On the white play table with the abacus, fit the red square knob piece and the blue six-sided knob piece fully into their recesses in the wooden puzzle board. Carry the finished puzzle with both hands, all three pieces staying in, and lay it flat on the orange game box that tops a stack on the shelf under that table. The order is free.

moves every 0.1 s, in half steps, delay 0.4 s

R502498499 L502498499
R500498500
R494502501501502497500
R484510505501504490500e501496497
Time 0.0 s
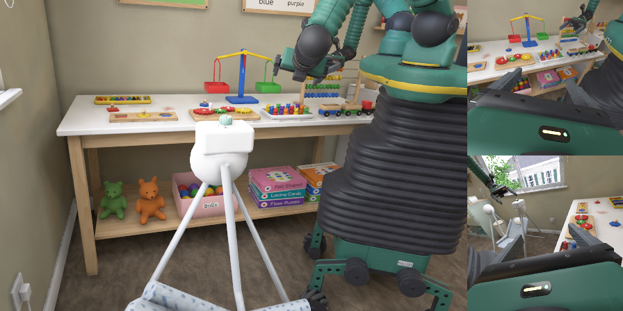C522 R591543616428524434432496573110e649450647 L549537500505541591598517487110e585444458

R473518509502508485500e504492495
R464522517503514477500e503490493
R454528521504518472500e504486491
R447530528504524467500e503484489
R440528536503532463500e503482486
R439524542501538460500e504478484
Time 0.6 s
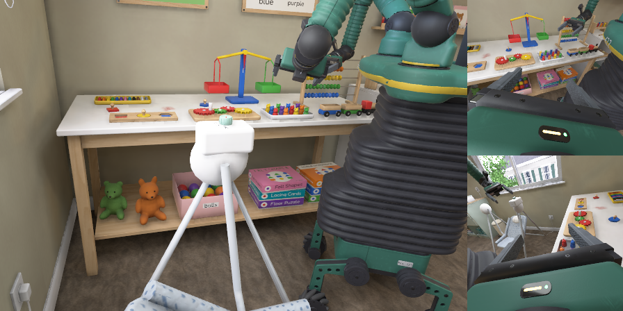C522 R585547618428532439436502577110e649449646 L549537500505541591598516487110e585444458

R439520546500546458500e505476481
R444512550500552458500e505474478
R454502551500558458500e507472477
R464492549499564459500e508472474
R479482546498568462500e508474474
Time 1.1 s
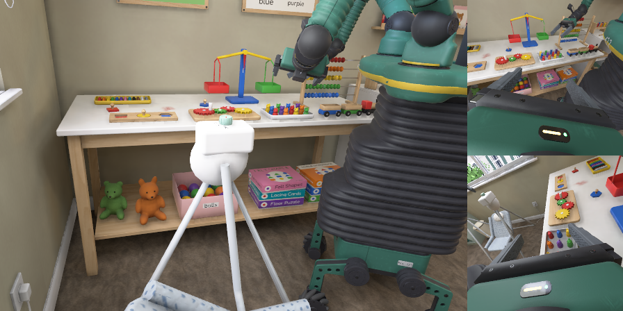C522 R571554626428554457459517590110e650445643 L549537500505541591598516487110e585444458

R492472540498570466500e508474474
R505464535500572469500e507476477
R520460525501570471500e506478475
R530452522505568478500e502476473
R539450511505564481500e503478475
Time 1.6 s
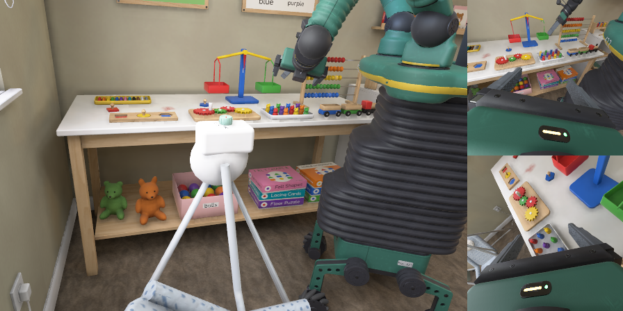C522 R560554638439579493520524595110e651438636 L549537500505541591598516487110e585444458

R545450505507560484500e501482478
R548452502508554486500e500486481
R547454500510548489500e499488482
R545460496510540489500e498492485
R539466495509532492500e498494489
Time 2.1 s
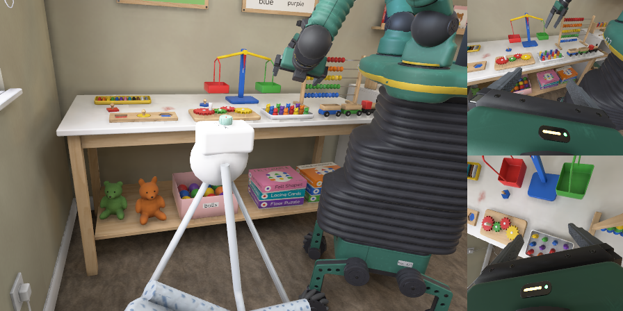C522 R567543643463589525575513565110e653433630 L549537500505541591598516487110e585444458

R530472496509524495500e498496492
R520480498505516497500e497498495
R511490498e497500499
hold
R503498501
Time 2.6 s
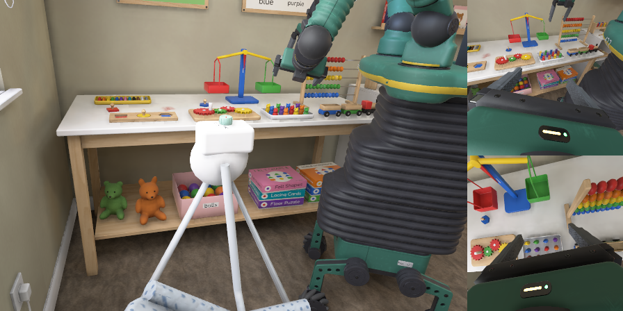C522 R578532643484589544595501532110e654430626 L549537500505541591598516487110e585444458

hold
hold
hold
hold
R503496501
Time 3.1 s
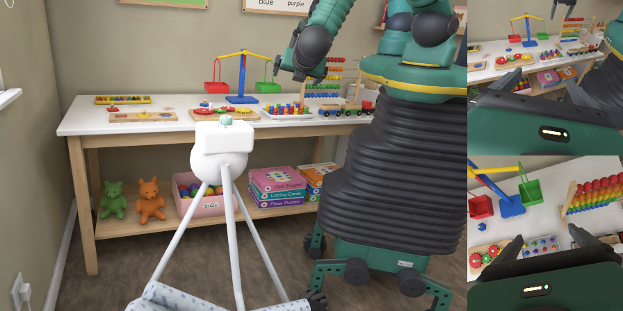C522 R579531643486588545596500530110e654430625 L549537500505541591598516487110e585444458

hold
R504496500
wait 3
B503499502
B512497510
B525495520
B537493530
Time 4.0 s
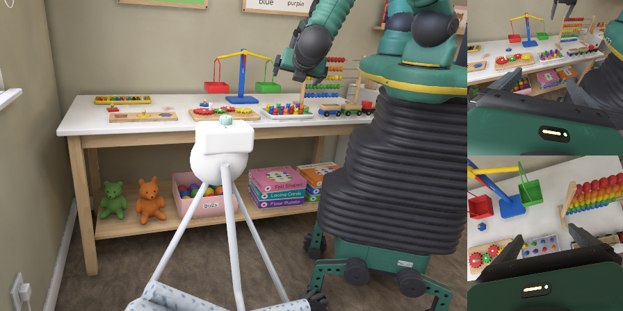C522 R580531643486588545596500530110e655429625 L549537500505541591598516487110e585444458

B548491538
B555489544
B560489547
B561489548
B559490547
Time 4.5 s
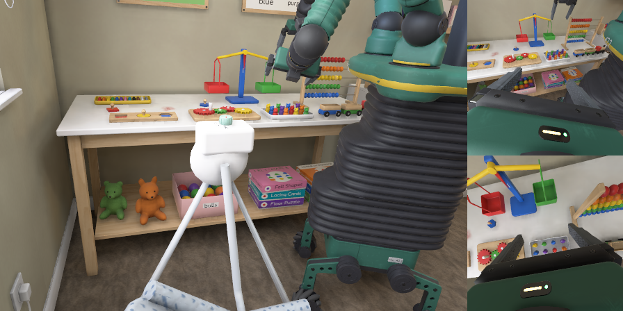C522 R551531641481588543592500539110e632430631 L535537495496541591599517497110e577445458

B553491543
B545492536
B535493528
B522495518
B510498509
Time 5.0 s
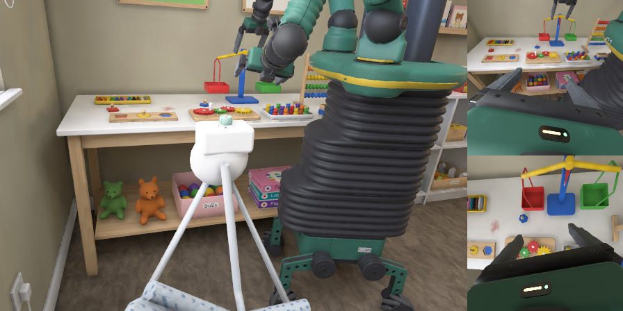C522 R508532633475589539585500553110e585429635 L515537487481541589598516513110e562444456

L508494500 B510498511
B522497523
B537495538
B547495549
B552494553
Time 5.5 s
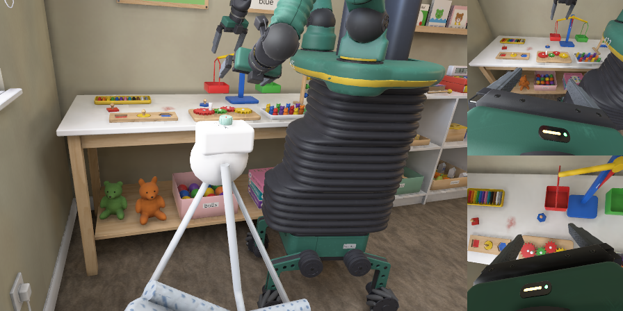C522 R491531627472588538581500559110e567429634 L509536482475541588597517520110e556444454

B550495551
B541496543
B527497530
B512498513
R510492502
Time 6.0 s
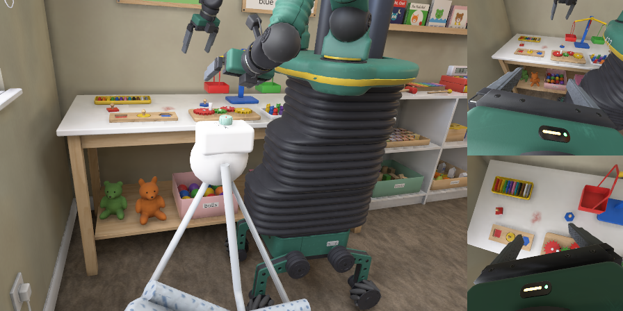C522 R453532605466589532569500572110e528430626 L496537465460541582592516536110e549444446

hold
hold
hold
hold
hold
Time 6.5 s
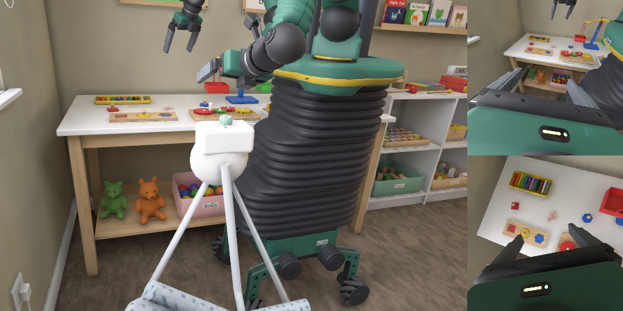C522 R445531597464588530565500576110e517429622 L495536460456541580590517541110e547444444

hold
hold
hold
hold
R512512520500506500494 L492506522498496496500
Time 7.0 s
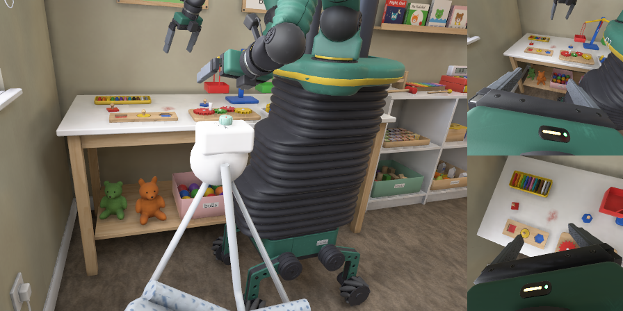C522 R444531597464588530565500576110e517429622 L495537460456541580590516541110e547444444

R523528540500512500484 L481516546494490492500
R535546561500518500500 L469526567490486486500
R541556573500522500490 L460530581488482484500
R545560579500522500500 L458534589488480482500
R545560579500522500490e497520532 L460536589488480482500
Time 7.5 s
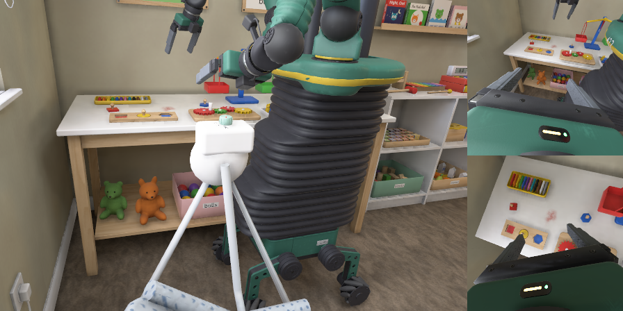C522 R447535602466588533569500572094e518430623 L492539465454545577588514545110e546443446

R545560579500524500500e493526538 L460536589486480482500
R545560579500524500489e491530542 L460536587486480482500
R547560579500524500500e493534544 L460534585486480482500
R547560577502524500491e495540548 L462532579488480482500
R545560575502524500500e495546550 L471526565490484486500
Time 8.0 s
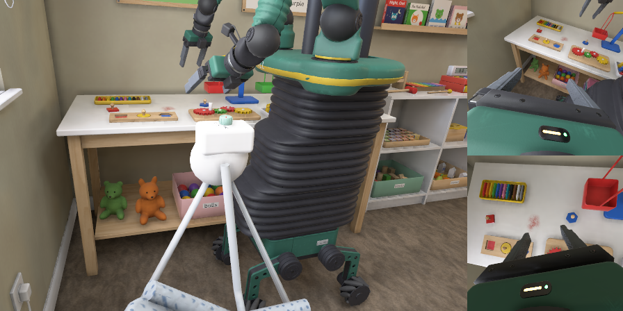C522 R457550620473588538582500558074e517434629 L481548486451558565582506557110e541437458

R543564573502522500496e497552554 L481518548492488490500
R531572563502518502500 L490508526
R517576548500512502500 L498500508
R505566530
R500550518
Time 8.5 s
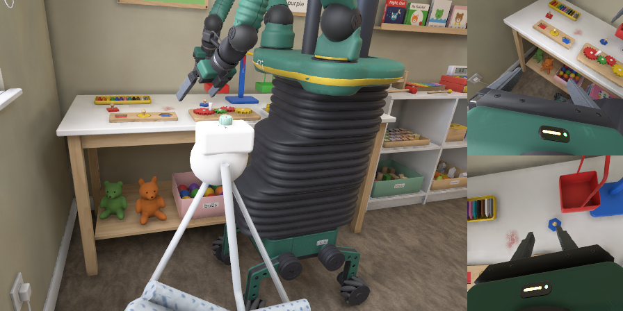C522 R469570642483588543593500538050e516445642 L472557505451571551572500569110e534436468

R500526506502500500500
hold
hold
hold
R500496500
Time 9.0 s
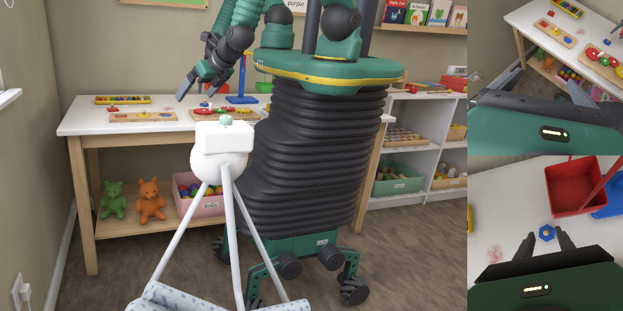C522 R470583648484589544594500534050e512459651 L472557505451571551572500569110e533436469

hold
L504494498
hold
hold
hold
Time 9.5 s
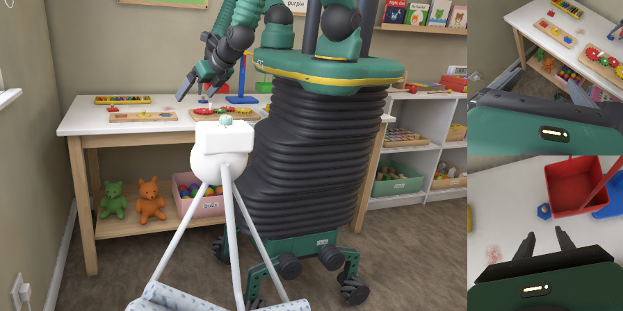C522 R470583648484588544594500534050e512459651 L472557505451571551572500569110e533436469

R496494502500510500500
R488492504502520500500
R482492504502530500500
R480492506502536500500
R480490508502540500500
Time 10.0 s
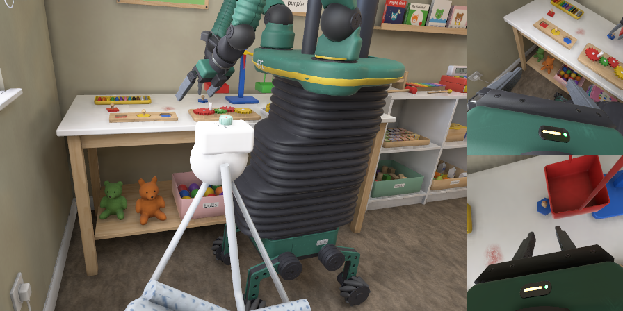C522 R469583648485588544595500532050e511459651 L472557505451571551572500569110e534435469

R478490506502540500500e472520493
R478490506502540498500e472524495
R482492508502540498500
R482492510502538500500
R484492512502538500500
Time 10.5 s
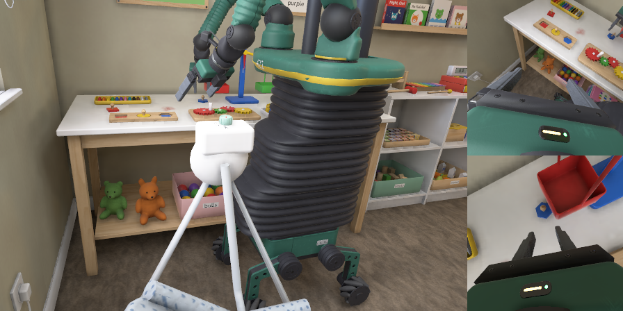C522 R463582650500588548600500501050e504462648 L472557505451571551572500569110e534435469

R488492514502540500500
R490494516502540500500
R492496520502540500500
R492496520502540500500
R494496522502538500500
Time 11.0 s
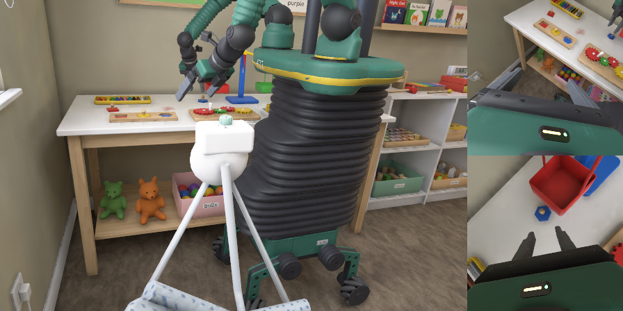C522 R459581653518587546594499465050e498468647 L472557505451571551572500569110e534435469

R498498524502538498500
R500498526502540500500
R500498524502540500500
R502498524504538500500e492536504
R504502526504538500500e492538504
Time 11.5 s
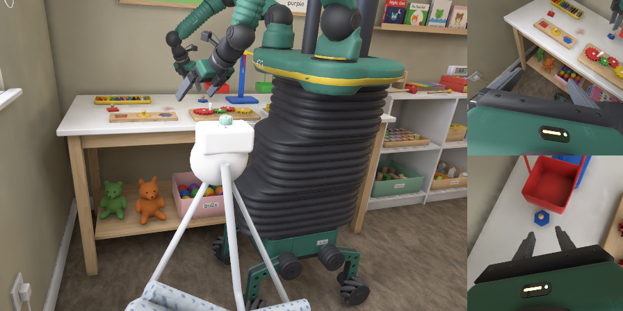C522 R456581659536586536573498431050e494474646 L472557505451571551572500569110e534435469

R510506526502538500500
R514508522502538500500
R516510518502530500500
R516510512502522500500
R512506506502512500500
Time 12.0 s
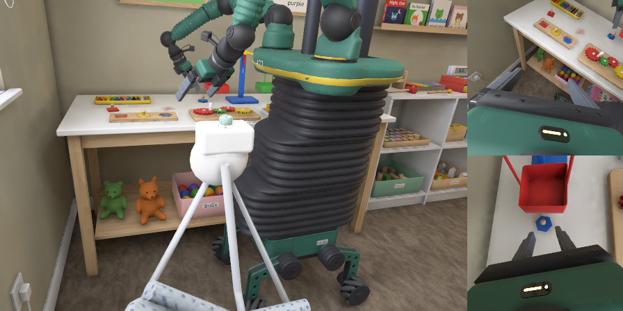C522 R456582666546585524547500412050e492483647 L472557505451571551572500569110e534435469

hold
R502496500500500500500
hold
hold
hold
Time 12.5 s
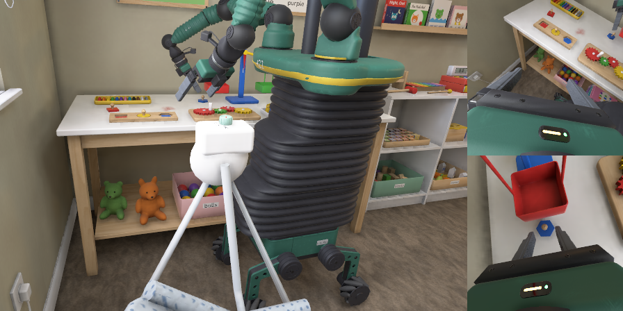C522 R459584669550585517531501405050e492487648 L472557505451571551572500569110e534435469

hold
R502494498
hold
R502494496
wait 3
R514514504
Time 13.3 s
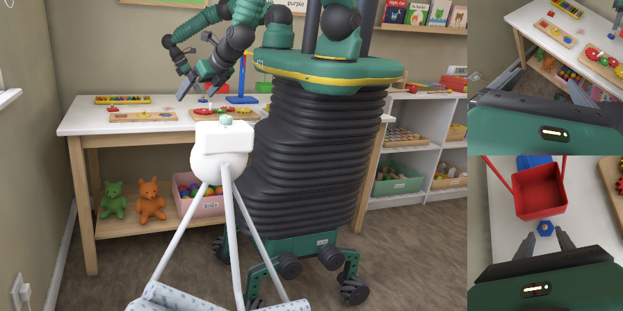C522 R459584669550585517531500405050e492487648 L472557505451571551572500569110e534435469

R524530508
R528536509
R526532506
R522526506
R516520504
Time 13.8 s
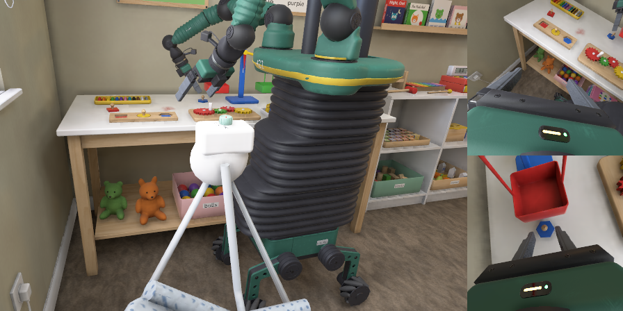C522 R461587669550585517531500405050e493488649 L472557505451571551572500569110e534435469

R510510500
hold
hold
R502496498500500500460
R502496498500500500460
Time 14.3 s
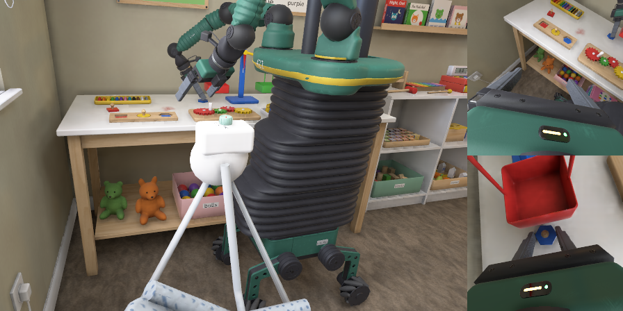C522 R466594671550585517531500405050e495491650 L472557505451571551572500569110e534435469

R502496500500500500460
R502496500500500500466
hold
hold
R498494498
R486482494
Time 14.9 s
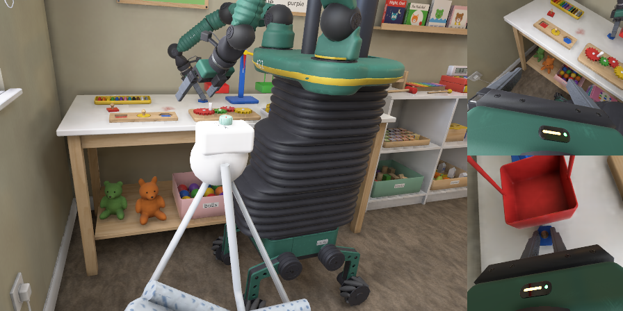C522 R466594671550585517531500405016e495491650 L472557505451571551572500569110e534435469

R474468488
R464458479
R461454473
R465458469
R473468473
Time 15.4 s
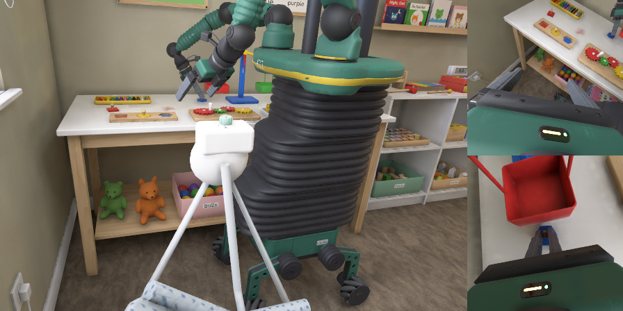C522 R463591670550585517531500405016e493490649 L472557505451571551572500569110e534435469

R486480484
R496490492
hold
hold
hold
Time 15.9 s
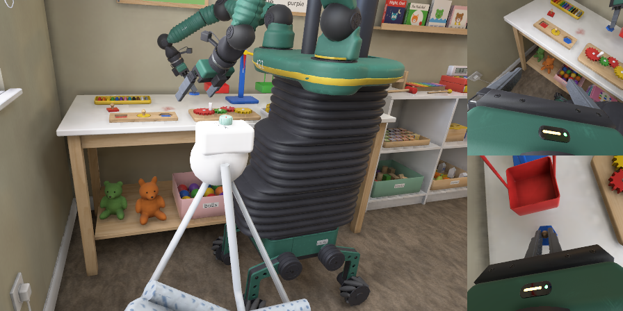C522 R454583664550585517531500405016e489488644 L472557505451571551572500569110e534435469

R498492486500490500500
R495488472500480500500
R491484456500470502500
R489484448500466500500
R487486444500462500500e492478486
R487488442500462500500
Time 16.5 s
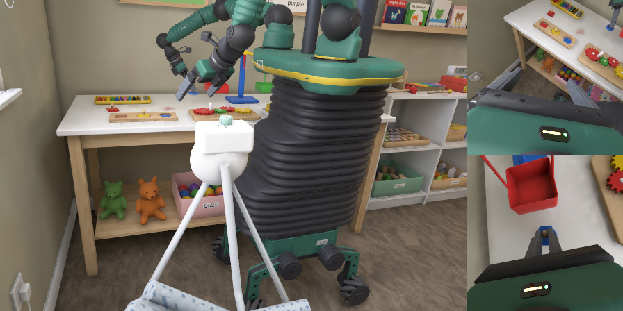C522 R454583662550585519536500407016e488485643 L472557505451571551572500569110e534435469

R485492442500462500500
R485496444500462500500
R487496444498462500500
R487496446498462500500
R485496448500462500500
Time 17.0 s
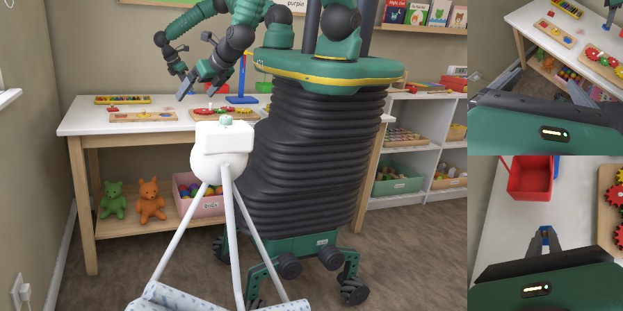C522 R450580648541585534563501423016e486479639 L472557505451571551572500569110e534435469

R485498446500460500500
R485498446500460500500
R485496446500462500500
R485496446500462500500e486498478
R487498446500462500500
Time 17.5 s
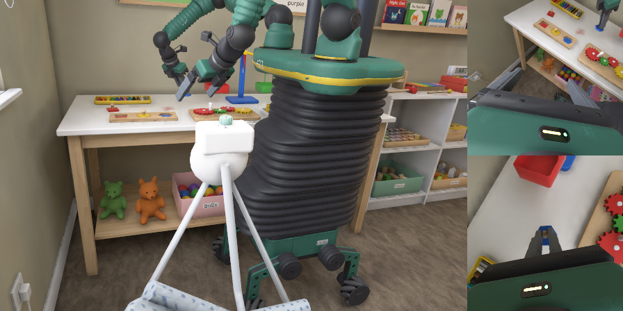C522 R446580634527585546586500449016e482475633 L472557505451571551572500569110e534435469

R487498446500462500500
R485496446500462502500
R485496444500460502500
R485498444500460500500
R485498444500462500500
